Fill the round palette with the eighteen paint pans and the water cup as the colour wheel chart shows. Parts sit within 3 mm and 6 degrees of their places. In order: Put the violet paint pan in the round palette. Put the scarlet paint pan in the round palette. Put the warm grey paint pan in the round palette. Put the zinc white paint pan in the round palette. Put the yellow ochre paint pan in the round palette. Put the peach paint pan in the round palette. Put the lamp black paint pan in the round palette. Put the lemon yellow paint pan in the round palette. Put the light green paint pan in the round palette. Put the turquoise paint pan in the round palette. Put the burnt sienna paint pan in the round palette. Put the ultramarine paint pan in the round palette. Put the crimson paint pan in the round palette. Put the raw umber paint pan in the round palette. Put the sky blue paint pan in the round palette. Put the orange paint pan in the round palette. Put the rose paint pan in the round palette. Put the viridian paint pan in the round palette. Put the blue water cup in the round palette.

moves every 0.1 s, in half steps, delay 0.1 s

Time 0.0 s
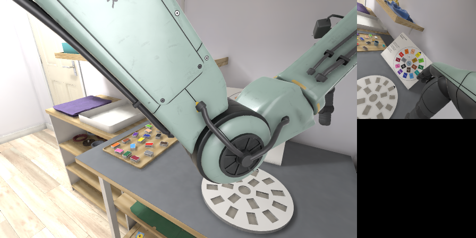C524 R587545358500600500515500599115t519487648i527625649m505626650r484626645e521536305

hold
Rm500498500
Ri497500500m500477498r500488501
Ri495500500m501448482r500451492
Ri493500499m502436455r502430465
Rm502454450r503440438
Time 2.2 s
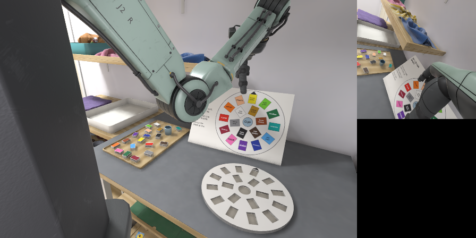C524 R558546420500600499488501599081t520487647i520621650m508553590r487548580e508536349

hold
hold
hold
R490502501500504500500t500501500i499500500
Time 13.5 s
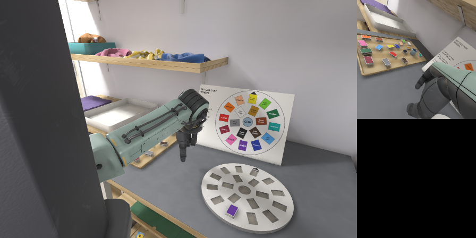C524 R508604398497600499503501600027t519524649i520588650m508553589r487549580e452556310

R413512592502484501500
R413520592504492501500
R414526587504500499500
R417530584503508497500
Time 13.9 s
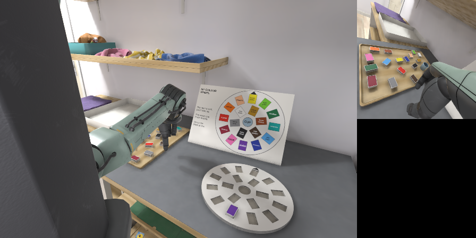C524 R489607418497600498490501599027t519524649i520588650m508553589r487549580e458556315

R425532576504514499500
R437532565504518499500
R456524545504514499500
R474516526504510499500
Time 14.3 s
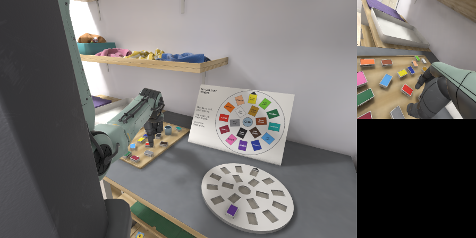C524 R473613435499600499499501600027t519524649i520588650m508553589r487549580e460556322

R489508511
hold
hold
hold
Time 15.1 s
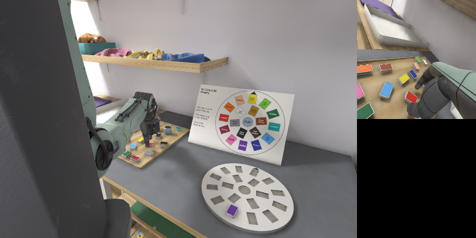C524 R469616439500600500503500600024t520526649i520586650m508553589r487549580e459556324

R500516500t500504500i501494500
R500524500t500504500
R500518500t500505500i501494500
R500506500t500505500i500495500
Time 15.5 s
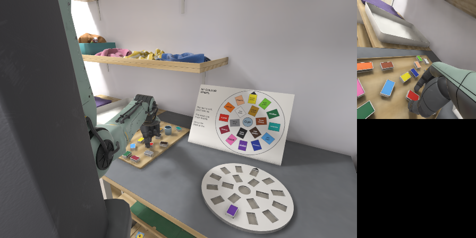C524 R470619439500600500503500600015t520532649i521579650m508553589r487549580e460556324

Rt500505500i500495500
Rt500501500i500499500
Rt500504499i501495499r500500499
Rt500508497i501492497m500500496r500500496
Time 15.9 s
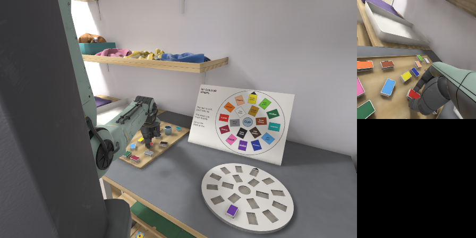C524 R470620439500600500503500600010t520536649i521576651m508553589r487549580e460556324

hold
R500498500t501509498i501491498m500500496r500500496
R500484500m500500496r500500497
R502470499m500500496r500500497
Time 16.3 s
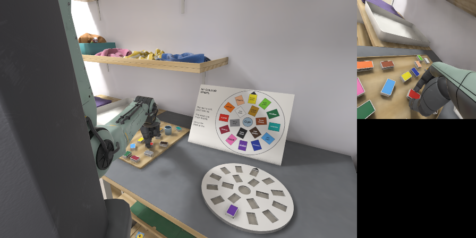C524 R470620439500600500503500600009t519536648i521575650m508553585r487549575e459556324

R507468494500502500500m500500496r500501497
R517474487500504500500
R536478474500510500500m500500496r500501497
R557482458498516501500
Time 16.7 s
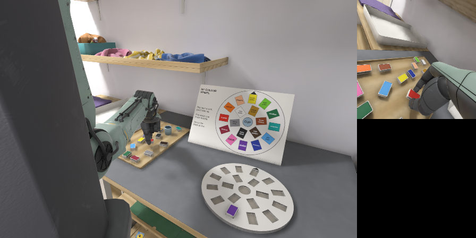C524 R471614437500600501504499600009t519536649i521575650m508553581r487549572e459556322

R578488442498520501500m500500497r500501497
R591492430499522498500m500501497
R596496427499524498500
R596500427499526498500r500501499
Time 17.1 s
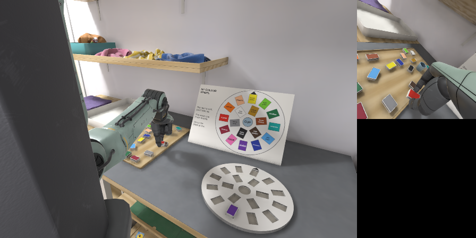C524 R487610425499600500518500598009t519536649i521575650m508553577r487551568e457556314

R597502428498526499500
R597502428498526499500
R596504427499526498500
R598508426499526498500
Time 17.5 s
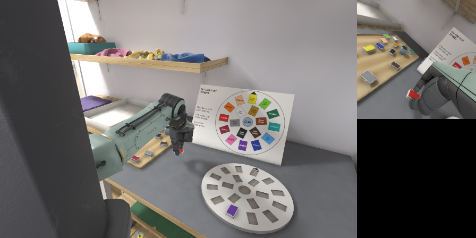C524 R508610409499600500537500593009t519536649i521575650m508554575r487552568e453556308

R598512426497524497500
R595516429497524497500
R583520438498522499500
R567520449498518499500
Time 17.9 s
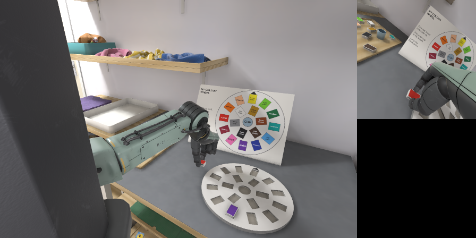C524 R529613393499600501554500584009t519536649i521575650m508554575r487552568e451556310

R547514467497512497500
R526510483499508498500
R511504493
hold
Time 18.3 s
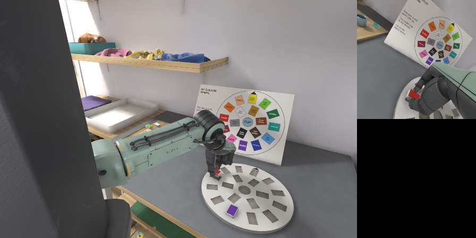C524 R540616385499600501562500579009t519536649i521575650m508554575r487552568e452556312

R500500500498500499500
hold
hold
R499508498t501506498i501493498
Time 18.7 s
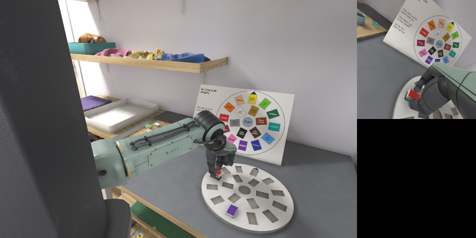C524 R540616384500600500562500578009t519536649i521575650m508554575r487552568e453556312

R499514498500502500500t500502500i500498500
R499512498t500499500i500501500
R500506500
Rt500499500i500501500
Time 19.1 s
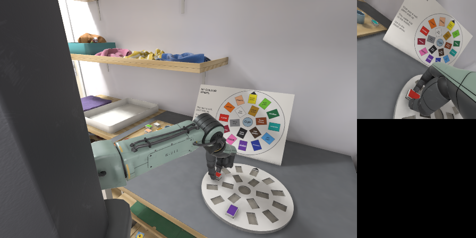C524 R540618384500600500563500578011t519535649i521576651m508554575r487552568e452556312

R500498500i500501500
R500484500t500497500i499503500
R498470501t500494500i499507500m500498503r500499503
R494464508t500495500i499506500m500499505r500497507
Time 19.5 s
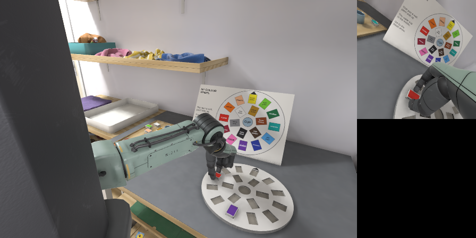C524 R540617384500600500563500578013t519534649i521577651m508554575r487552568e452556312

R484464519500502500500m500499510r500497508
R467472540t500500499i500500499m499500510r500498507
R448484560499498498500r500500505
R427494574499492498500
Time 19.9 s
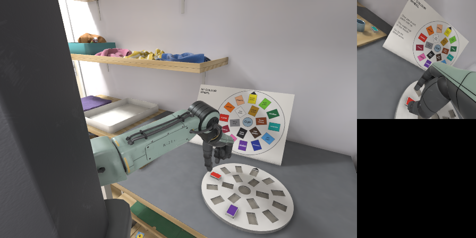C524 R536610389500600500564500577019t519529649i520583651m508552585r487548576e452556311

R412500580500488500500m500500502r500500502
R402502576501486502500t500500501m500500502
R396500567501484502500
R391498556502482501500
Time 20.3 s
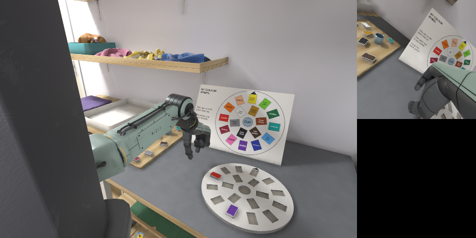C524 R518609405501600499558500582019t519530648i520583650m508552589r487548579e454556309

R387502549502484501500
R384508539501488502500
R384516531501490504500
R394522522
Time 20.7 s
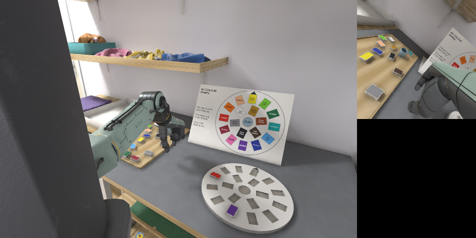C524 R493610417502600499548500588019t519530649i520583650m508552589r487548579e455556307

R409524516
R438522508501502504500
R466518503
R484510500
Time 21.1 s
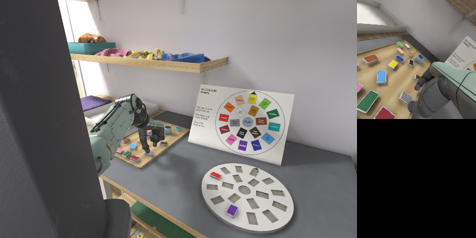C524 R474614421501600500547500588019t519530649i520583650m508552589r487548579e457556306

hold
hold
hold
R502514499t500504500i500498500
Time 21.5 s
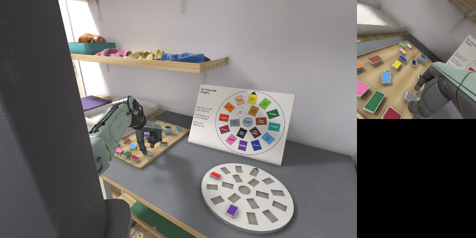C524 R472616421500600500547500588019t519530649i520583650m508552589r487548579e458556306

R502528499500502500500t500506499i500496500
R500522500t500506499
R500508500t500505500i500495500
Ri500495500
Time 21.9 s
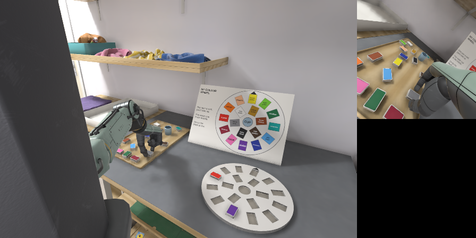C524 R472620421500600500548500588012t519535648i520580650m508552589r487548579e458556307

R500500500t500503500
Rt500501500i500499500
Rt501505499i501495499m500500498r500500499
Rt501507498i501493498m500500496r500500496
R500498500
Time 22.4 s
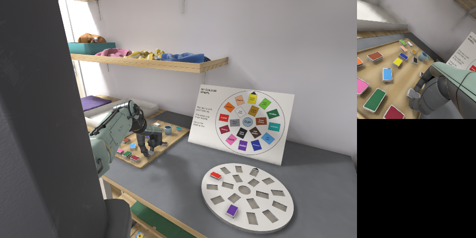C524 R472620421500600500548500588008t519537649i521577650m508552588r487548579e458556307

R500486500t501508498i501492498m500500496r500500496
R502470499m500500496r500500497
R510456497502496499500m500500496r500500497
R522452496501492502500m500500496r500501497
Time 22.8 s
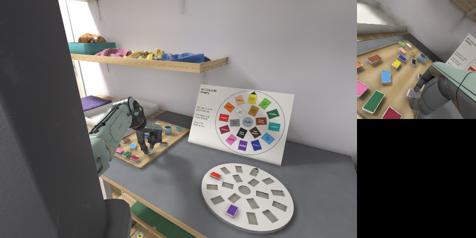C524 R472615421500600500548500588008t519538649i521576650m508553583r487548574e458556306

R547452489501488502500
R573454485501484502500m500500496r500501497
R586466479501484502500
R590478474501488502500m500501497r500501497
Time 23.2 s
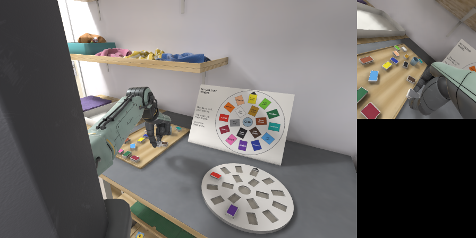C524 R484605418498600501538500592008t520538649i521576650m508553579r487549570e456555305

R593488469500494500500
R597494461500498500500
R602500454500502500500m500501499r500502499
R604506447499508498500
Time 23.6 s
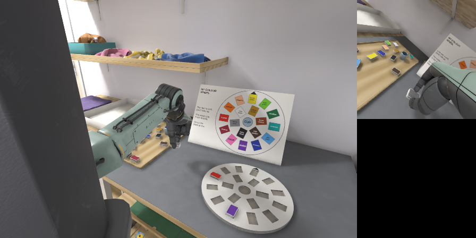C524 R505603410497600502534500594008t520538649i521576650m508554576r487550568e453556308

R604510439498510499500
R599518430498512499500
R596524425497512497500
R592532419
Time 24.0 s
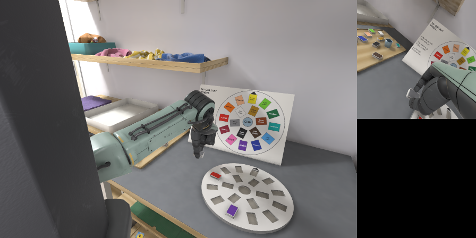C524 R527606396497600502541499591009t520538649i521576650m508554576r487552567e454556312

R586536419497502497500
R572538423497498495500
R557534433497496495500
R534526456497496497500
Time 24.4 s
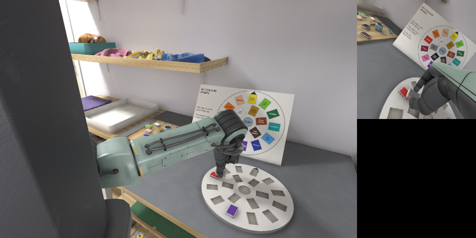C524 R545613378499600502541499591009t519538649i521576650m508554576r487552567e458556315

R517518477
R506508492498498499500
hold
hold
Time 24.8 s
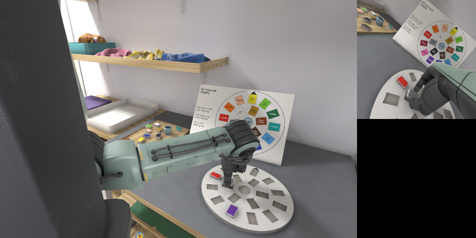C524 R549616374500600501539499592009t520538649i521576650m508554576r487552567e460556316

R501508498498502501500t501506499i501495499
R500514494498504501500t500502500i500498500
R499512496t500499500i500501500
R500508500
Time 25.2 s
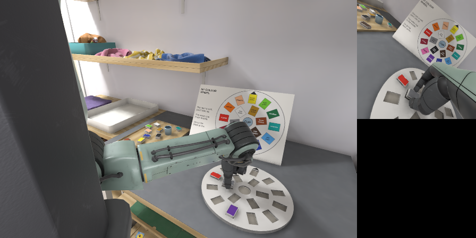C524 R549618373500600500541500591010t519537649i521577650m508554576r487552567e460556316

Rt500499500
R500498500t500499500i500501500
R500484500t500496500i499503500
R498472501t500492500i499507500m500500502r500498504
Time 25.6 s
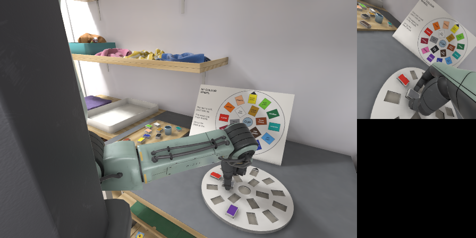C524 R549618373500600500541500591012t519535649i521578650m508554576r487552567e460556316

R493470506500498500500t500490500i499509500m500498508r500499506
R483476515499494498500t500490500i499509500m500499505r500499506
R466482534499488496500m500498509r500499507
R447488556498480494500i500502500m500500507
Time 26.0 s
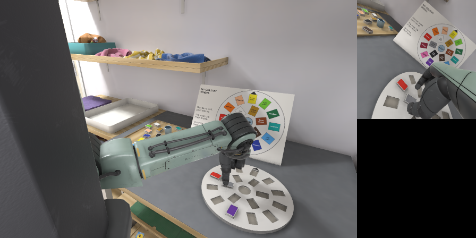C524 R546612375501600499538500593027t519524649i519588650m508553582r487551573e459556316

R431492574498476492500r500498505
R422494587497474490500m500500503
R420492596497472490500m500500502
R423490597500472492500
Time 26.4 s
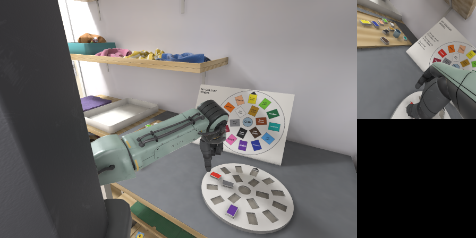C524 R531610393508600497520501598030t519522649i520590650m508552589r487548579e456556314

R425488599501474489500
R428486602501476489500
R431482604501476489500
R432480603504476491500
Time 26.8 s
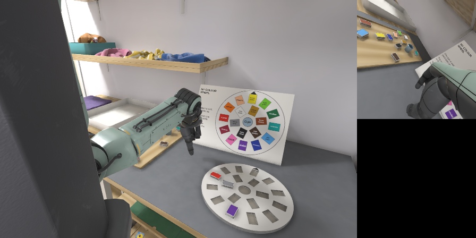C524 R516607415517598498501502600030t519522649i520590650m508552590r487548579e459556316

R435480604504476491500
R437482606503474489500
R440482607505474488500
R439484605505474488500
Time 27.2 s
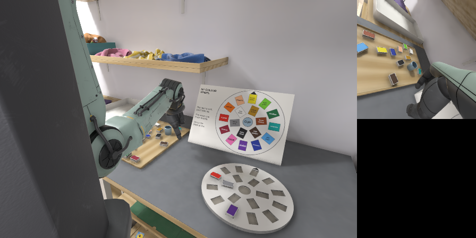C524 R502603438526596503483502598030t519522649i520590650m508552590r487548579e463555327

R439492605505472488500
R442502607507470488500
R442512607508468490500
R443520604508466490500
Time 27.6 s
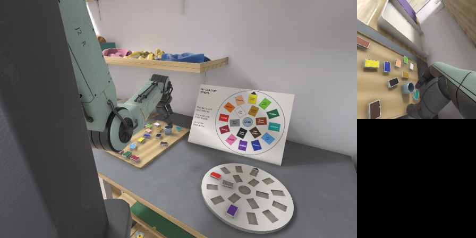C524 R490603462534593512462502593030t519522649i520590650m508552590r487548579e465552343

R449528596510466489500
R453532587510468491500
R458534575509470494500
R465532563509472494500
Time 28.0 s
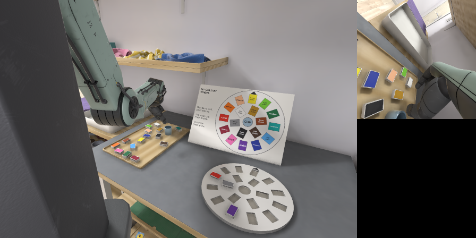C524 R478609483537589526441501581030t519522649i520590650m508552590r487548579e466545360

R471532553507476494500
R479526539505482497500
R490516523504488499500
R496508509
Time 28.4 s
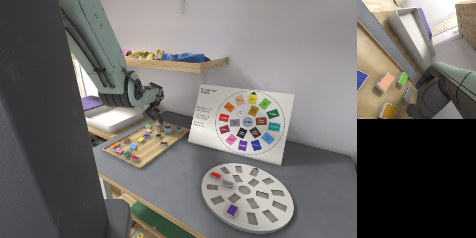C524 R472615493536587534429501570030t519522649i520590650m508552590r487548579e466538373

hold
R502500499
hold
R500504500t500503500i500497500
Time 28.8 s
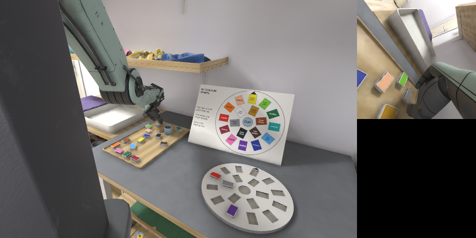C524 R472616494535587535428501569030t519522649i520590650m508552590r487548579e466536375

R497516497t500506500i500494500
R497526495502498501500i500494500
R497522495t500505500i500493500
R499508498500500500500t500505500i501493500
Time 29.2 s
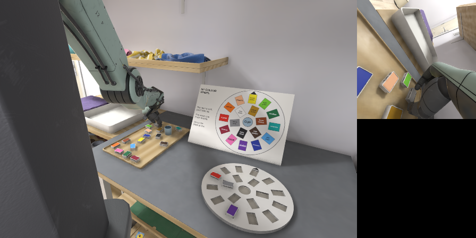C524 R472620493534587536427500569022t519528649i520584650m508552590r487548579e466536376

Rt500501500i500498500
Rt501504499i501495499m500500499
Rt501508498i501491498m500500496r500500497
Rr500500496
Rt500509498i501490498m500500496
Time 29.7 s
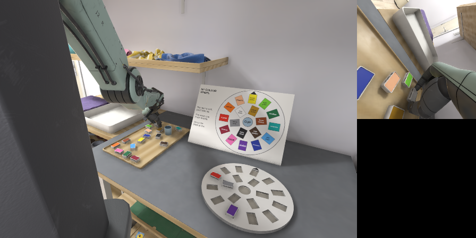C524 R472620493534587536428500569019t520529649i520581650m508552587r487548578e466536376

R500498500m500500496r500500497
R500484500m500500496r500500497
R502470499m500500496r500500497
R505462495500502500500t501509499m500500496r500501497
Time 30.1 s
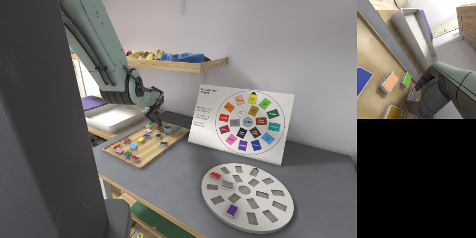C524 R472618494534587536428500569019t519529649i520581650m508552582r487548574e466536375

R512460482500504500500m500500496r500501497
R528460464500506500500
R545464444500510500500t501509498i501491498m500501497r500501497
R561470426500514500500
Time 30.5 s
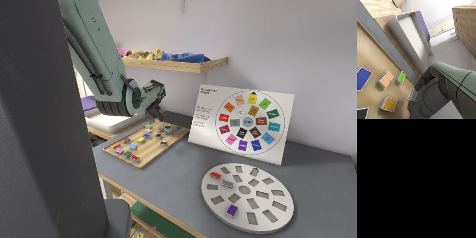C524 R476609488536587535430500571019t519529649i520581650m508553578r487549570e466541367

R570478415500516500500
R575486409500516500500m500501499r500502499
R576492407498518499500
R576498407498518499500
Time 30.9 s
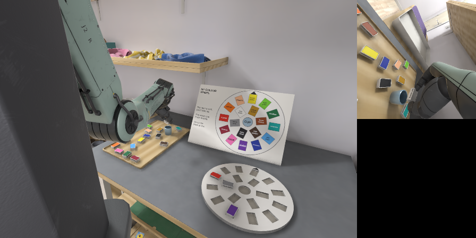C524 R491604468539586532439499579020t519529649i520581650m508554576r487551568e467550349

R575502407499518498500
R574502406499518498500
R576502405498518499500
R576502407498518501500
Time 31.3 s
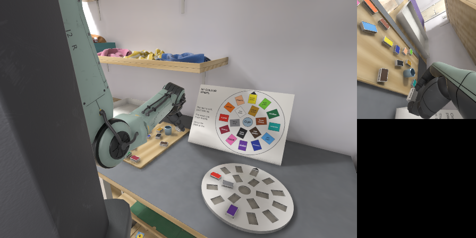C524 R507604448543586526449499586020t519529649i520581650m508554576r487552568e466554333

R576502407500518500500
R576504407499518498500
R576506407498518499500
R576510407498518499500
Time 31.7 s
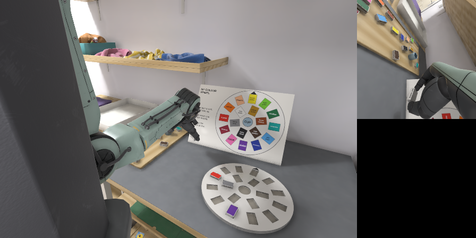C524 R524604427545587521461499592020t519529649i520581650m508554576r487552568e462556321

R576516407498518499500
R576524407498518499500
R576528405498518499500
R576530407498518499500
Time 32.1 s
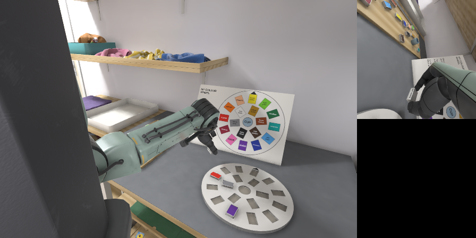C524 R540608406548587514473499596020t519529649i520581650m508554576r487552568e459556316

R573532410498518499500
R564530421499516498500
R553526434499512498500
R536520455498508499500
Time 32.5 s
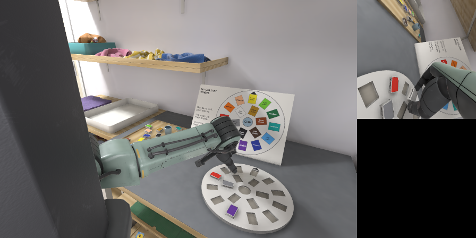C524 R555614387549587509484499599020t519529649i520581650m508554576r487552568e458556316

R520512476498506499500
R510506489
hold
hold
